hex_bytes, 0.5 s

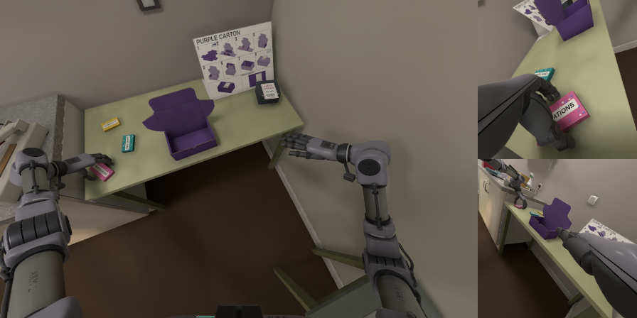R 237 566 247, -31 95 1, -77 -25 59, 29, tips 56 104 74, 30 143 97, 5 153 102, -20 145 97, -44 123 85. L -652 714 258, 0 100 0, -55 0 -83, 81, tips 15 1 124, 25 -94 125, 5 -95 125, -15 -95 121, -38 -93 107. Base. Head 0 66. Camera 1511, 0 91 41, 100 0 0

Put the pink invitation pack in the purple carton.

800800800800800800B278008008008008008008008008008008008008008008008018058088008008004268017A77FF7F283C80080084080080D85380080A834817800800800800800
